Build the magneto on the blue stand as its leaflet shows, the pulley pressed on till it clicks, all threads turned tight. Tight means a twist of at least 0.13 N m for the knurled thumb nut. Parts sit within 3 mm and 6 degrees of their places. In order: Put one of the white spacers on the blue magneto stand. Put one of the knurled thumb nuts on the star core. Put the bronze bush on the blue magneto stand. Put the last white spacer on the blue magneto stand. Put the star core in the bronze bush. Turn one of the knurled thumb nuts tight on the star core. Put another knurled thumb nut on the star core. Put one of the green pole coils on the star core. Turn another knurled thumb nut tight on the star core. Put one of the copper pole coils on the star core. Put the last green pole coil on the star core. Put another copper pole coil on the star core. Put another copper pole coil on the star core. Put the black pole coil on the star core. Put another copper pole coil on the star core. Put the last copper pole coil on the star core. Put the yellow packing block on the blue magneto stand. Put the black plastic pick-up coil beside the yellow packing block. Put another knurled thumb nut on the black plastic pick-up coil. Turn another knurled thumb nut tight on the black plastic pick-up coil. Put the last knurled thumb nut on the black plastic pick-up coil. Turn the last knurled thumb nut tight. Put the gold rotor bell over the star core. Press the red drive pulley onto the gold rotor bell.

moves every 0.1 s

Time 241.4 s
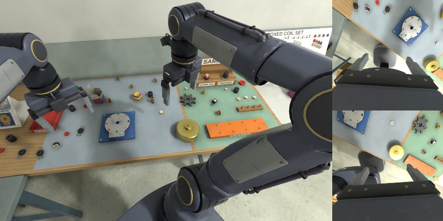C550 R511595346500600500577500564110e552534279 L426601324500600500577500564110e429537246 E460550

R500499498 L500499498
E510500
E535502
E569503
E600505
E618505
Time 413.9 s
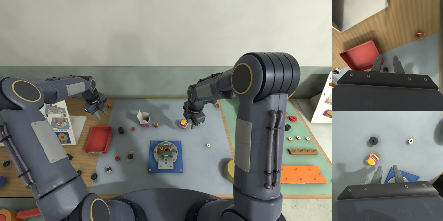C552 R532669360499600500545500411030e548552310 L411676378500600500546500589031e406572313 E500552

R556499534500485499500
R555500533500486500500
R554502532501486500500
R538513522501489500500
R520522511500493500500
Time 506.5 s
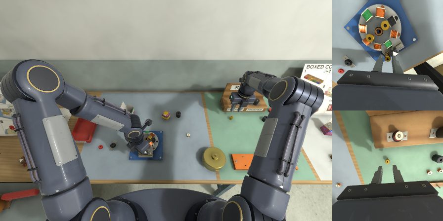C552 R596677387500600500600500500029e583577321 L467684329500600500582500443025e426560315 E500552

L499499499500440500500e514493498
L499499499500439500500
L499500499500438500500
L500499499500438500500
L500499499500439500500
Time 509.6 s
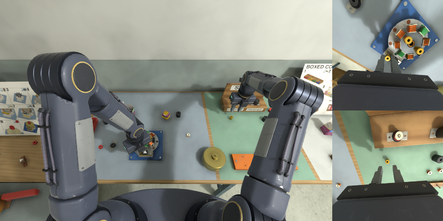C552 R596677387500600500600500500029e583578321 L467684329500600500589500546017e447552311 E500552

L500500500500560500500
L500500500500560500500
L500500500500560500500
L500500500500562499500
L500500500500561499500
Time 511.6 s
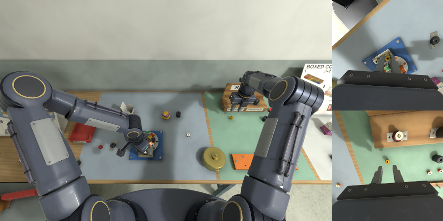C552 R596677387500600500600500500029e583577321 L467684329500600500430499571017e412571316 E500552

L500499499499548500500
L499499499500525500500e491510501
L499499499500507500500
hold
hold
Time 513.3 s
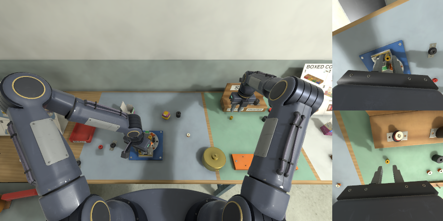C552 R596677387500600500600500500029e583577321 L467684329500600500406500533025e412571316 E500552

L499500499500439500500
L500499499500438500500
L499499499500438500500
L500499499500439500500e509492499
L500500499500439500500
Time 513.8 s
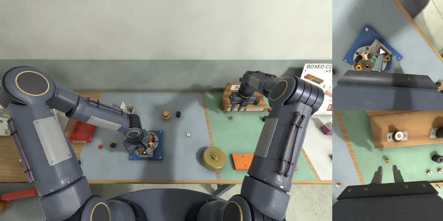C552 R596677387500600500600500500029e583577321 L467684329500600500427500432025e417566315 E500552

L500500499500438500500
L500499499501438500500e512491499
L499499499500439500500
L499500499500438500500
L500500499500438500500
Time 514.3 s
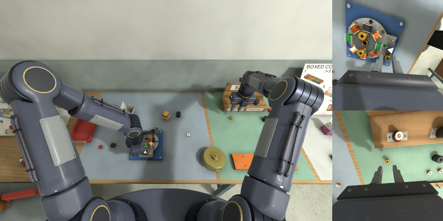C552 R596677387500600500600500500029e583577321 L467684329500600500519500402025e424561315 E500552

L500499499500439500500
L499499499500439500500
L499499499500438500500e517492498
L500500499500439500500
L500500499500438500500
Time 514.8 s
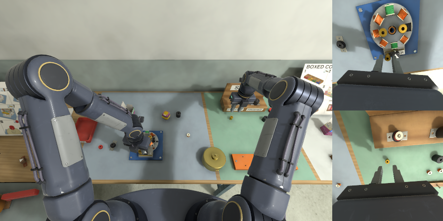C552 R596677387500600500600500500029e583577321 L467684329500600500596500473025e434556313 E500552

L500500499500440500500
L499499499500439500500
L499499499500438500500e520494496
L500499499500438500500
L500500499500440500500
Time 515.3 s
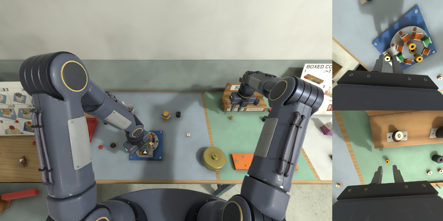C552 R596677387500600500600500500029e583577321 L467684329500600500559500581025e445552311 E500552

L499500499500440500500
L499499499501438500500e520497496
L499499499501440500500
L500499499500440500500
L500500499500440500500e526500495
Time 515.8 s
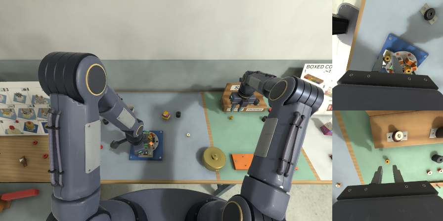C552 R596677387500600500600500500029e583577321 L467684329500600500454500589025e456550309 E500552

L499500499500440500500e535501492
L499499499500453500484
L500499499501476500500e518501496
hold
L499500499500500500500
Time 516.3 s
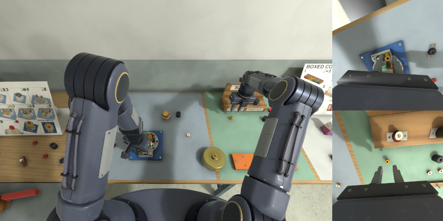C552 R595677387500600500600500500029e583577321 L467684329500600500410500543025e467550306 E500552

hold
hold
L499500499500514500500
L499500499500537500500
L499500499500554500500
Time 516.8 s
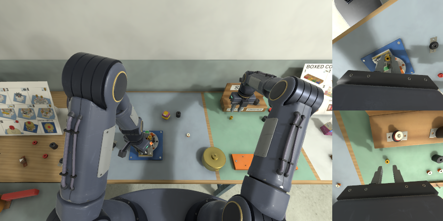C552 R595677387500600500600500500029e583577321 L467684329500600500416500555017e465550306 E500552

L499500499500560500500
L499500499500561500500
L499500499500561500500
L500500499500560500500e477502506
L500500499500560500500
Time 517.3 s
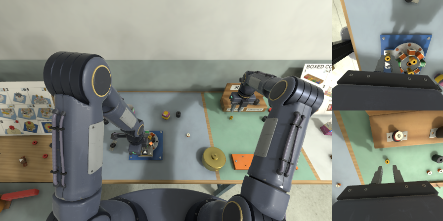C552 R595677387500600500600500500029e583577321 L467684329499600500520500598017e456550308 E500552

L500500499499562500500
L500500499499560500500
L500499499499561500500
L500499499500560500500
L500499499500560500500
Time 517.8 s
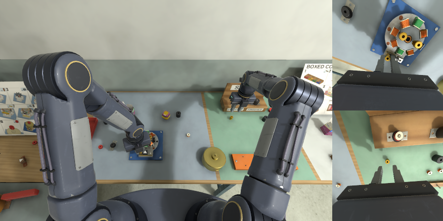C552 R596677387500600500600500500029e583577321 L467684329499600500593501536017e445552311 E500552

L500499499499560500500
L500499499499560500500
L500499499500560499500
L500499499500561499500
L500499499500562500500e475512505
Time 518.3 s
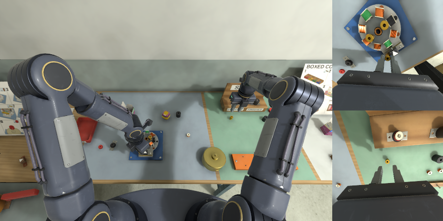C552 R596677387500600500600500500029e583577321 L467684329500600500566500425017e433556313 E500552

L500499499500560500500
L500499499500560499500
L500499499500561500500
L500499499500561500500
L500499499500562500500
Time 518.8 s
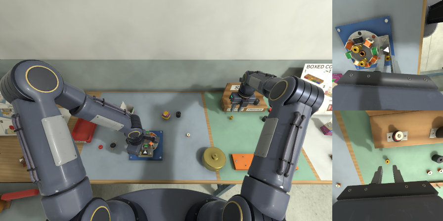C552 R596677387500600500600500500029e583577321 L467684329500600500463500407017e424561315 E500552

L500499499499561500500
L500499499500560500500
L500499499500561500500
L500499499500562500500e485512502
L500499499500561500500
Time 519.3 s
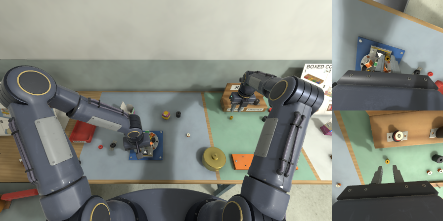C552 R596677387500600500600500500029e583577321 L467684329500600500401500490017e417567316 E500552

L500499499500562500500
L500499499500562500500
L500499499500560500500
L500499499500562500500e487513501
L500499499500548500500e484517502
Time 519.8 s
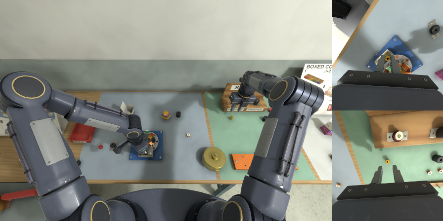C552 R596677387500600500600500500029e583577321 L467684329500600500438500579017e411572316 E500552

L500499500500524500500
hold
hold
hold
L500499500500499500510
L500499500500500500508
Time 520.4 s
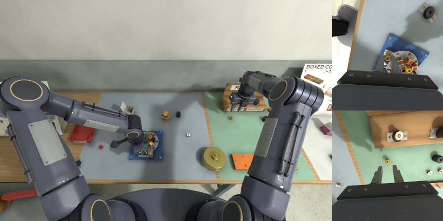C552 R596677387500600500600500500029e583578321 L467684329499600500467500594017e409575317 E500552

hold
hold
L499499499
hold
L500500498500487500500
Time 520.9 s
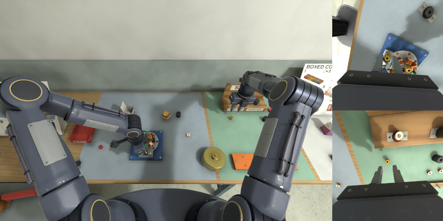C552 R596677387500600500600500500029e583578321 L467684330500600500467500594025e409574316 E500552

L500500498500465500500
L500499499500448500500
L500499499500443499500e504495499
L500499499500442500500
L499499499500442500500
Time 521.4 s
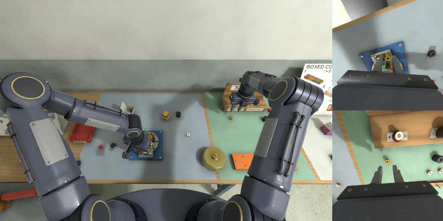C552 R596677387500600500600500500029e583577321 L467684329500600500404500529025e412571316 E500552

L499499499500441500500
L500500499500442500500e507495500
L500500499500443500500
L500499499501441500500
L499499499500442500500
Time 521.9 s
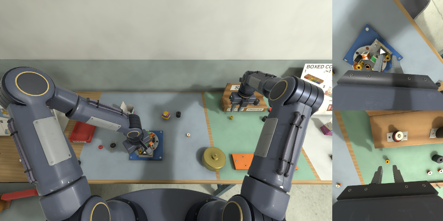C552 R596677387500600500600500500029e583577321 L467684329500600500421500439025e416567315 E500552

L500499499500442500500
L500500499500441500500e511493500
L500499499500441500500
L499499499500441500500
L499499499500443500500
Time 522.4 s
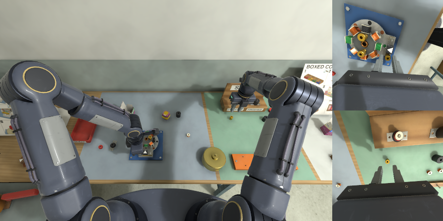C552 R596677387500600500600500500029e583577321 L467684329500600500524500403025e423562315 E500552

L500500499500443500500e513493499
L500500499500441500500
L499500499500443500500
L500499499500443500500
L500499499500443500500
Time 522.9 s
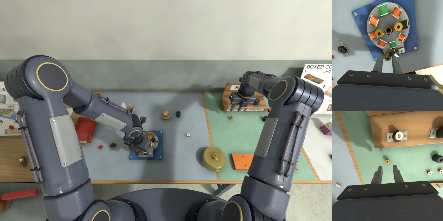C552 R596677387500600500600500500029e583577321 L467684329500600500596500472025e431557313 E500552

L500499499500442500500e517493498
L499500499500442500500
L499500499500442500500
L500499499500443500500
L500499499500442500500
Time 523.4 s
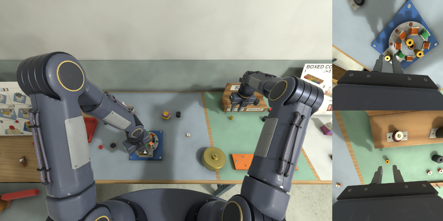C552 R596677387500600500600500500029e583577321 L467684329500600500572500569025e442553312 E500552

L499500499500443500500
L499500499501442500500e519497497
L500499499501443500500
L500499499500444500500
L500499500500455500484
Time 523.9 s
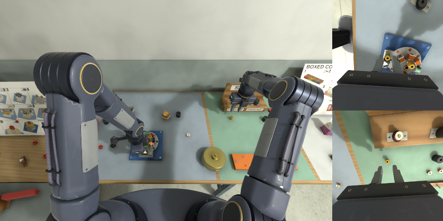C552 R596677387500600500600500500029e583577321 L467684329500600500477500597025e452551309 E500552

L499500499500477500500
hold
hold
hold
hold
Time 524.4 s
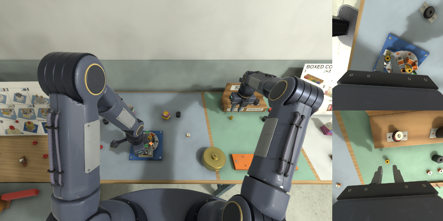C552 R596677387500600500600500500029e583577321 L467684329500600500467500594016e454551309 E500552

L499499499500513500500
L499499499500535500500
L499499499500552500500
L499499499500557500500e477505505
L499499499500559500500
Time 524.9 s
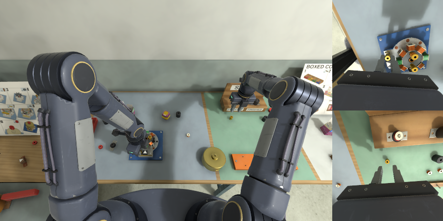C552 R596677387500600500600500500029e583577321 L467684329499600500540500592016e448551310 E500552

L499499500500559500500
L500499500500557500500
L500499500500557500500
L500499500500559500500
L500499500499558500500e474511506
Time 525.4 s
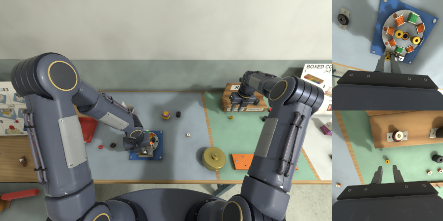C552 R596677387500600500600500500029e583577321 L467684329500600500598500522016e438554312 E500552

L500499500500559500500
L500499500500560500500
L500499500500559500500
L500499500500558500500
L500499500500559499500
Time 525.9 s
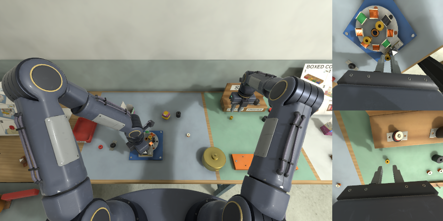C552 R596677387500600500600500500029e583577321 L467684329499600500558500418016e427559314 E500552

L500499499500558499500e481512503
L500499499500558500500
L500499499500558500500
L500499499500558500500
L500499499500558500500
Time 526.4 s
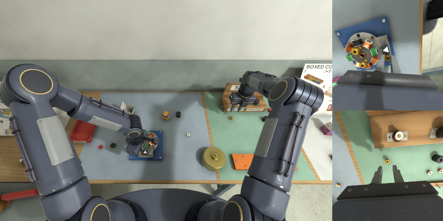C552 R596677387500600500600500500029e583577321 L467684329499600500457500409016e420565315 E500552

L500499499500558500500e486511501
L500499499500559500500
L500499499499559500500
L500499499499559500500
L500499499500558500500
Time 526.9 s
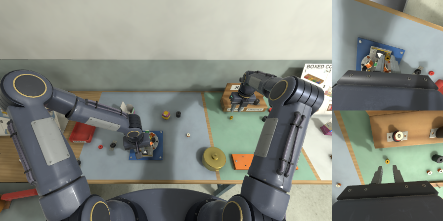C552 R596677387500600500600500500029e583577321 L467684329500600500400500493016e414569316 E500552

L500499499500560500500e490511502
L500499499500559500500
L500499499500559500500
L500499499500547500500
L500499499500524500500
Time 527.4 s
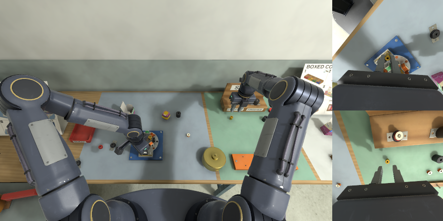C552 R596677387500600500600500500029e583577321 L467684329499600500434500575016e410573316 E500552

hold
hold
hold
L499499499500517500500
L499499499500531500500
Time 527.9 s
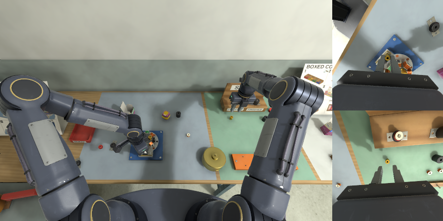C552 R596677387500600500600500500029e583577321 L467684329500600500442500581016e410573316 E500552

L499499499500525500500
L499499499500510500500
hold
hold
R500499498500481501500
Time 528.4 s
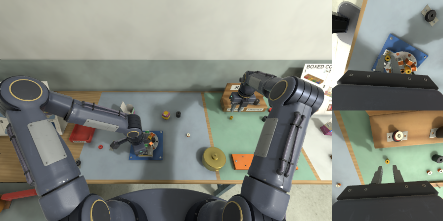C552 R596677387500600500600500502029e583577321 L467684329500600500461500592016e409574316 E500552

R500499497500465501500 L500499499500501500510
R501499497500473500500 L500499499500501500508
R500499498500489500500
hold
hold
hold
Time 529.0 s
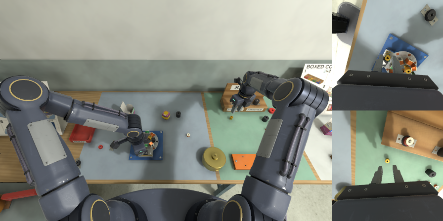C552 R596677386499600500594501534029e586578320 L467684329500600500462500592024e409574316 E500552

L499498499
L499486499e495494493
L499474499500497500500e490490487
L495473498500484500500e490486484
L491481497500470500500e495485485
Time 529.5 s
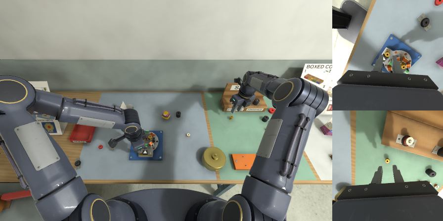C552 R596677386499600500594501534029e586578320 L466676329500600500453500588024e406570312 E500552

L488489497500459500500e497485486
L486495497500453500500
L485497497500450500500
L485497497500451500500
L485497497500451500500
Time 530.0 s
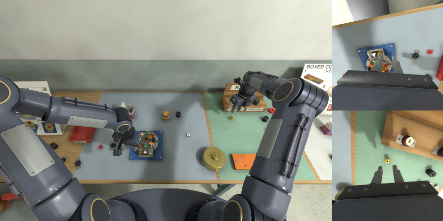C552 R596677386499600500594501534029e586578320 L459672328500600500403500526024e406562304 E500552

L485497497500450500500
L486497497500451500500
L486497497500451500500e501490489
L486497496500450500500e501490489
L486497496500451500500e503490490
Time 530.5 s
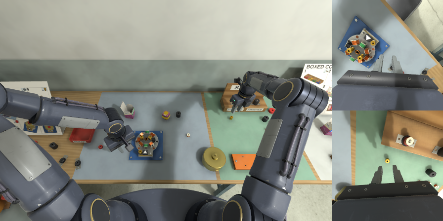C552 R596677386499600500594501534029e586578320 L451671327501600500426500433024e406555298 E500552

L485497497500450500500e504489490
L485497497500451500500e504491490
L486497497500451500500
L486497497500451500500
L486497497500451500500
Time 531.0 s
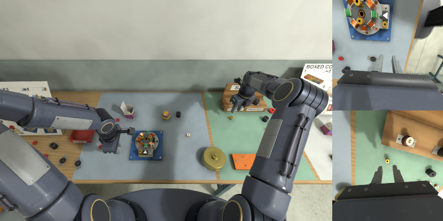C552 R596677386499600500594501534029e586578320 L444670326501600500506500400024e409550292 E500552

L485497496499450500500
L485497497500450500500
L486497497500451500500
L486497497500451500500
L486497497499450500500
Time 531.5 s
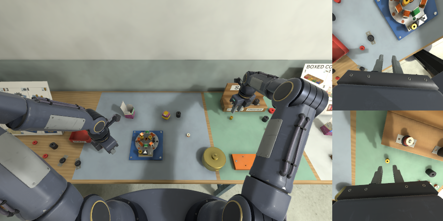C552 R596677386499600500594501534029e586578320 L436669324501600500582500443024e412545287 E500552

L485497497500449500500
L485497497500450500500
L485497496500450500500e502496494
L486497497500451500500e502497494
L485497496500451500500
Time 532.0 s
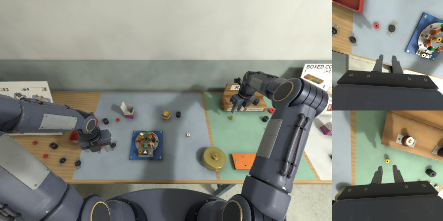C552 R596677386499600500594501534029e586578320 L429667323500600500595500530024e414542284 E500552

L486497497500451500500
L486497497500451500500
L486497497500450500500
L485497496500450500500
L485497496500451500500
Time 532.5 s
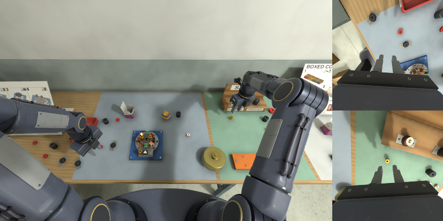C552 R596677386499600500594501534029e586578320 L422666322500600500545500589024e417540281 E500552

L487497497500455500500
L489498498500463500500
L492498498500475500500
L495499498500485500500
L498499498500492500500
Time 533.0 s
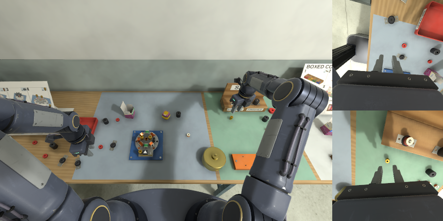C552 R596677386499600500594501534029e586578320 L417665321500600500486500599024e418539280 E500552

L499499499500495500500
hold
hold
hold
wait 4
R500513499
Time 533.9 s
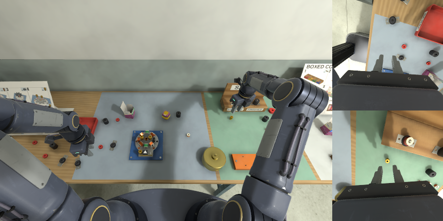C552 R596677386499600500594501534029e586578320 L417665321500600500483500599024e418539280 E500552

R500526500501500499500
R500530500 L500500499
R499525499
R499521499
R500516499
